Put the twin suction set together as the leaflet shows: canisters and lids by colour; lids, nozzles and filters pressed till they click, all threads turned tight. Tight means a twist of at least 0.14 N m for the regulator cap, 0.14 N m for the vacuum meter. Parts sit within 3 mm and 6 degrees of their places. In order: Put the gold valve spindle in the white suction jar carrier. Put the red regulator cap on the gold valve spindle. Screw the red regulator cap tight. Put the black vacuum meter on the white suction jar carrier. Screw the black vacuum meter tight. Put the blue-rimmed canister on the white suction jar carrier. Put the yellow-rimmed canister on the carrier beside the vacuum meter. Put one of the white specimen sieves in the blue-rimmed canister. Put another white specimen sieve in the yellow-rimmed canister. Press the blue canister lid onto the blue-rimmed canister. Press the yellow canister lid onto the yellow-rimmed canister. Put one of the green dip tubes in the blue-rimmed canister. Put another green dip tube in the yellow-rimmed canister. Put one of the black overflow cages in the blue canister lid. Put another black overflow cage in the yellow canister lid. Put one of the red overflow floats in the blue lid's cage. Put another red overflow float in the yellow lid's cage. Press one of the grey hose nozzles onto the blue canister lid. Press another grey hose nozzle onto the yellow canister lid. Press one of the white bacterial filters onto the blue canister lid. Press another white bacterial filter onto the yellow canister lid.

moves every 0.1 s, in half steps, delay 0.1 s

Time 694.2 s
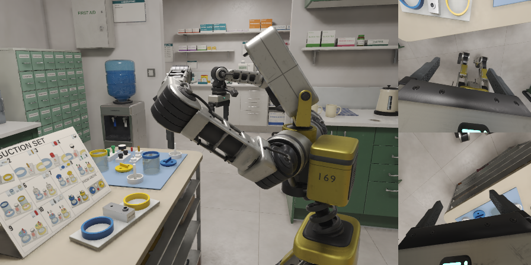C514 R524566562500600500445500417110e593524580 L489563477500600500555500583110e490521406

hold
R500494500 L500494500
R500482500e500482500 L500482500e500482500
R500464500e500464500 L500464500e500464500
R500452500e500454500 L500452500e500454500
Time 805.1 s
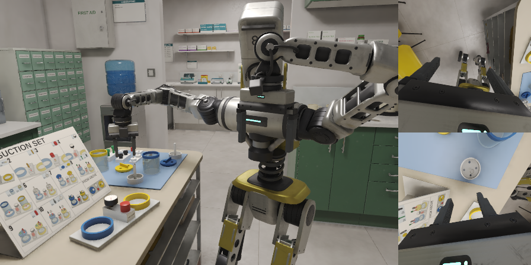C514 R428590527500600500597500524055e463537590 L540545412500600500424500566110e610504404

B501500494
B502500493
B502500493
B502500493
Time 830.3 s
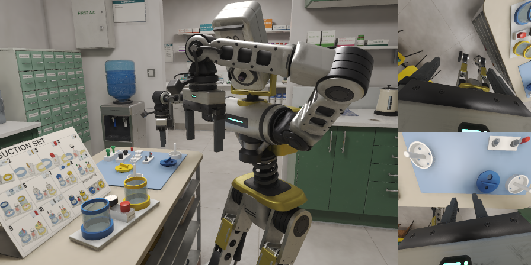C514 R462592577500600499496501600034e518545618 L505545417500600500446500584110e571504389

R520500613
R520500613e574506488
R518502612e559508488
R519508610e547506489
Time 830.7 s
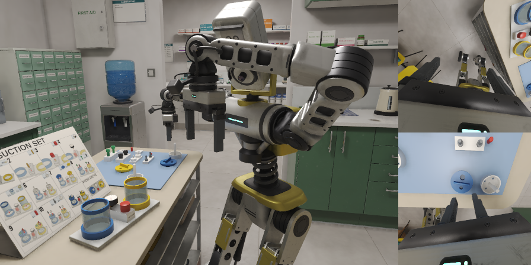C514 R466592601500600499495501600034e535546616 L505545417500600500446500584110e571504389

R520516604e537502491
R513528577502498501500e523508493 Le500500500
R507536545e513510495
R502526519e505508498
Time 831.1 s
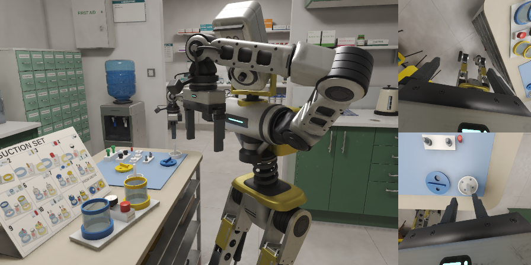C514 R469599616500600500495500600034e541548614 L505545417500600500446500584110e571504389

hold
hold
hold
hold
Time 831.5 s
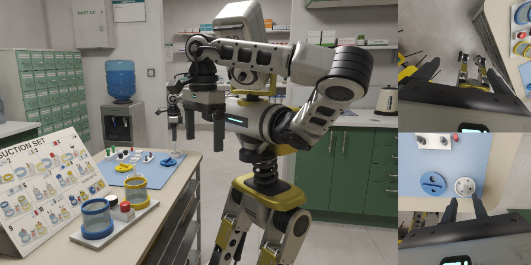C514 R469599616500600500495500600034e541548614 L505545417500600500446500584110e571504389

R500500500
R500510500
R499526502
R499536502
R499538502
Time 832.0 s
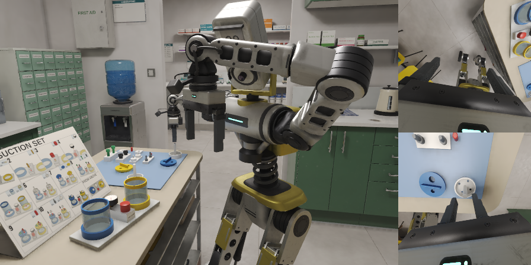C514 R469602616500600500495500600034e541549614 L505545417500600500446500584110e571504389

R500528500
R500514500
hold
hold
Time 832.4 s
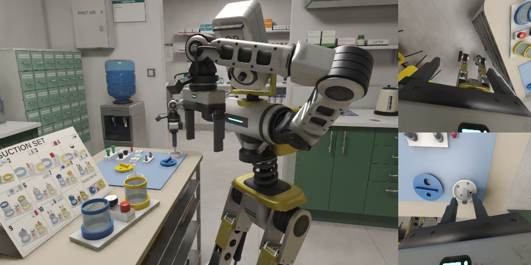C514 R469607616500600500495500600034e541550614 L505545417500600500446500584110e571504389

R500500500500500500466
hold
hold
hold
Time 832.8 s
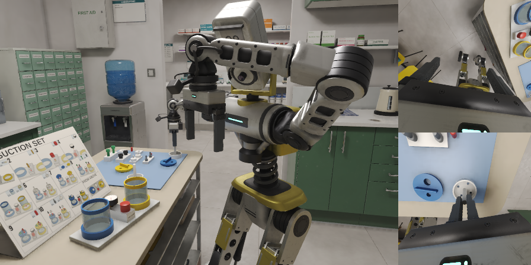C514 R469607616500600500495500600010e541550614 L505545417500600500446500584110e571504389

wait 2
R500488500
R501472498e500496500
R498444486e495490502
R492422470e487484505
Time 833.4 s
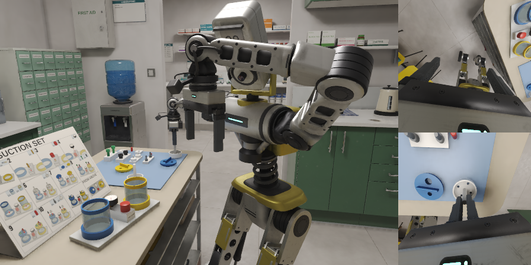C514 R469601615500600500495500600010e541549614 L505546417500600500446500584110e571504389

R484422444
R481434423
R477452408
R473464401e439490513
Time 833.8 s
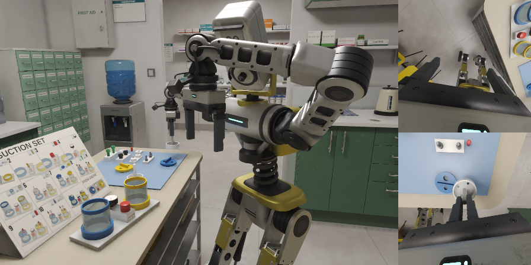C514 R466588603500600501495499600010e534544616 L505545417500600500446500584110e571504389

R472474399e432486512
R473480397e426468507
R474486395e417468503
R472488394e400484497
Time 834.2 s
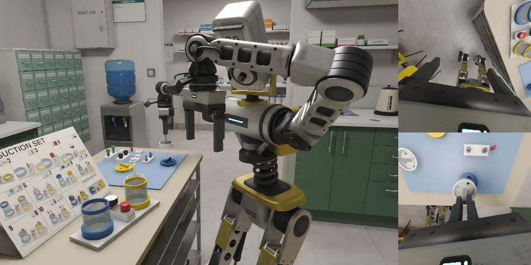C514 R459582578500600501495499600010e518539618 L505545417500600500446500584110e571504389

R471492396e391502493
R472494394
R472494394
R474494395
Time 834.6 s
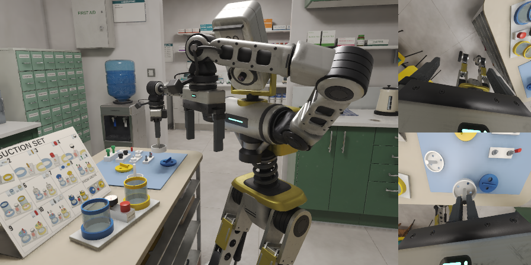C514 R453580555500600500494500600010e492540614 L505545417500600500446500584110e571504389

R471494396
R472494394
R472494394
R472492394e399524409
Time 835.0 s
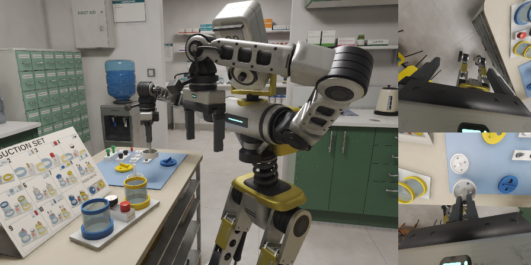C514 R447579533500600500495500600010e466546599 L505545417500600500446500584110e571504389

R472492394e413514399
R475494393e427500402
R475494393e440486406
R472492394e455468408 Le499498502
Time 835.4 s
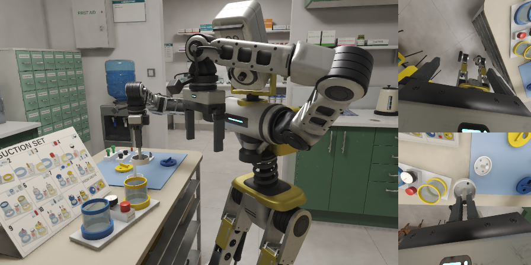C514 R442578510501600501495500600010e450547577 L505545417500600500446500584110e571504389

R471494396e465458411
R471494396e472466409
R472492394e479468404
R472492394e486472403
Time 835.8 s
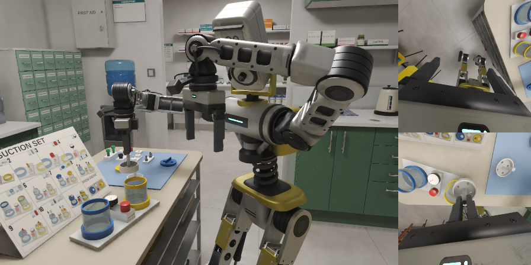C514 R436576491500600501495499600010e444539557 L505545417500600500446500584110e571504389

R472494394e493476397
R472494394
R472494394
R472496394
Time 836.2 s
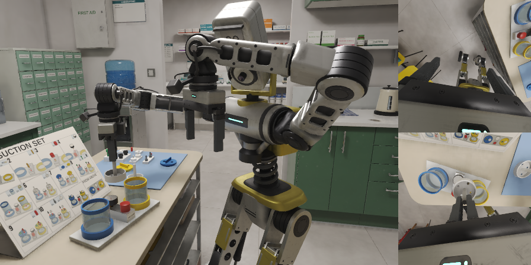C514 R430575465501600501495499600010e443535534 L505545417500600500446500584110e571504389

R471504396
R474512406
R482526434
R489536466
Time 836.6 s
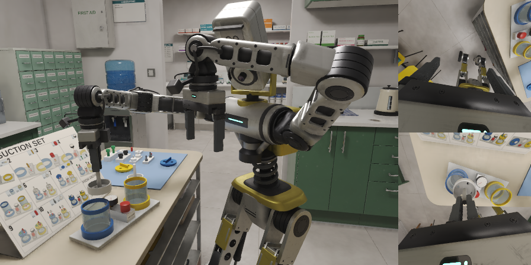C514 R425577446500600501495499600010e450535513 L505545416500600500446500584110e571504389

R494528489
hold
hold
hold
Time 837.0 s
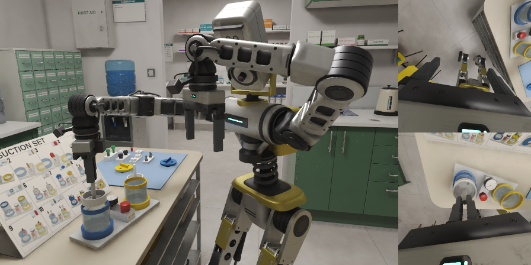C514 R425581445500600500495500600010e450536511 L505545417500600500446500584110e571504389

R497504501
R497508501
R500510500
R500512500
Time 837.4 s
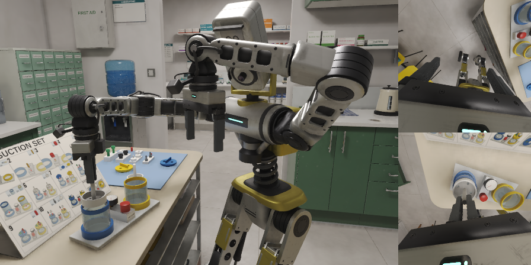C514 R424582445500600500495500600010e450537511 L505545417500600500446500584110e571504389

R500514500
R500512500
R500508500
hold
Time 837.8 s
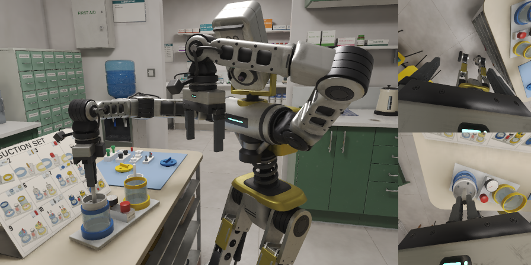C514 R425584445500600500495500600010e450538512 L505545417500600500446500584110e571504389

hold
hold
R500518500
R500536500
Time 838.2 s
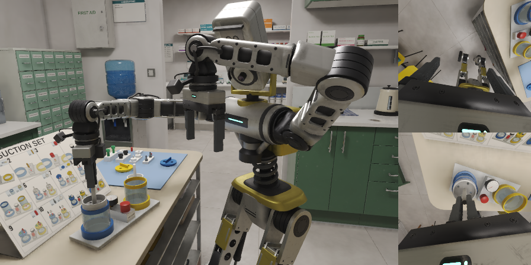C514 R425586445500600500495500600010e449539512 L505545417500600500446500584110e571504389

R500546500
R500546500
R502546501
R500544500
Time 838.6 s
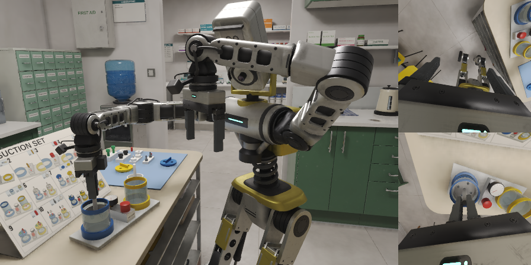C514 R425596445500600500495500600010e449544513 L505545417500600500446500584110e571504389

R500544500
R500542500
R500530500
R500516500
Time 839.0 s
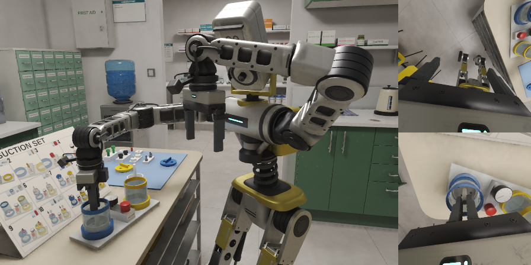C514 R425604445500600500495500600010e449548513 L505545417500600500446500584110e571504389

hold
hold
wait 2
R500500500500500500515
hold
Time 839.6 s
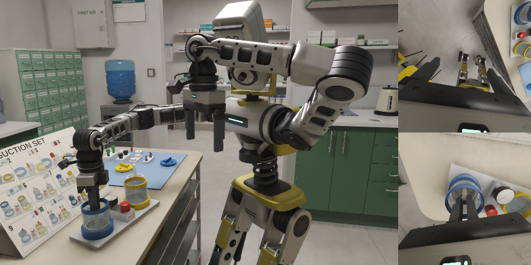C514 R425605445500600500495500600012e449549513 L505545417500600500446500584110e571504389

hold
hold
R500490500
R500470500
R500448513
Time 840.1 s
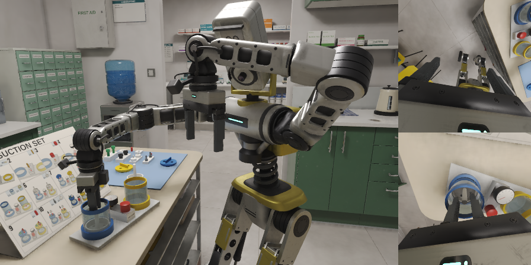C514 R425602445500600500495500600025e449547513 L505545417500600500446500584110e571504389

R503432537500498500500
R504438566500496500508
R506456591500492500500
R508478610501490498500
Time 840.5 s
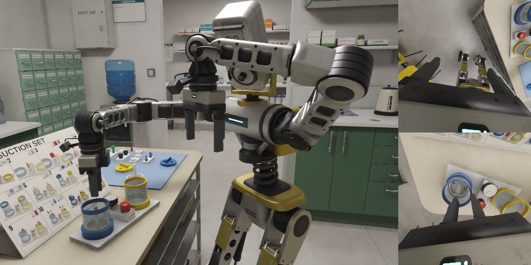C514 R426590457499600500491500600033e444542527 L505545417500600500446500584110e571504389

R510492615501490498500
R510500615501492498500
R510506615501492498500
R509508617501490498500
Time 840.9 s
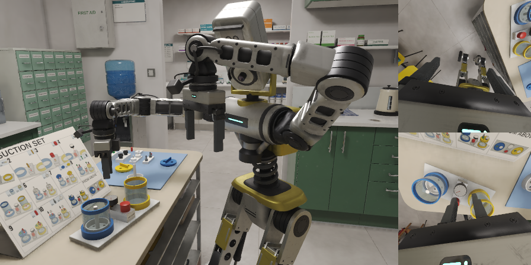C514 R428589482500600500485500599033e443543552 L505545417500600500446500584110e571504389

R509508617501490498500
R509508617501490498500
R509508617503490499500
R508508614502490501500
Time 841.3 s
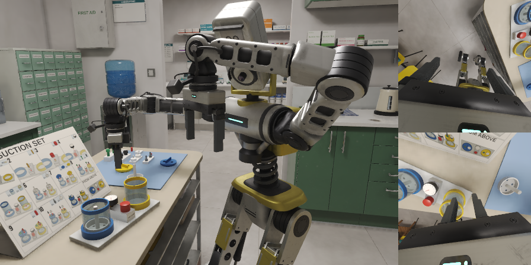C514 R430590506500600500478500598033e449544575 L505545417500600500446500584110e571504389

R508508614500492500500
R508512614501492498500
R509516613501492498500
R509526595501492498500
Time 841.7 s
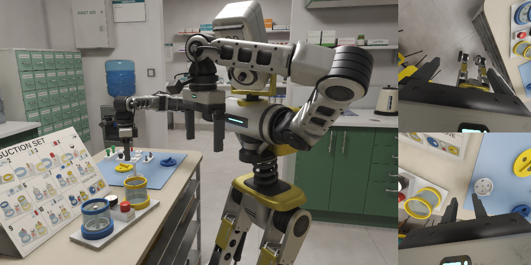C514 R431593531500600500472500596033e463546595 L505545417500600500446500584110e571504389

R506536562
R503534532502498501500
R499518511
hold
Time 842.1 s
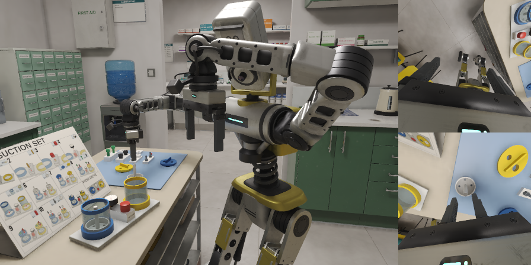C514 R432599540500600500470500595033e470546601 L505545417500600500446500584110e571504389

R500500500
hold
R500510500
R500526500
R500536500
